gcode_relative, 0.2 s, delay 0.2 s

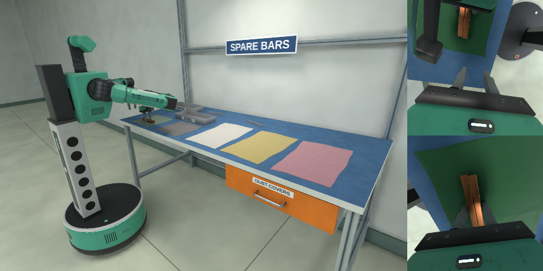R 478 -7 817, 0 0 -100, 100 -3 0, 36. L 433 135 911, -1 0 -100, -100 3 1, 40. Base. Camera -477 -1567 1332, 67 65 -36, 68 -73 -5

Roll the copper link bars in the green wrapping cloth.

T1 G91 G1 X-1.0 Y-2.4 Z14.4
T2 G91 G1 X-4.6 Y-7.0 Z-13.9 A0.0 B0.0 C0.0 S36.2
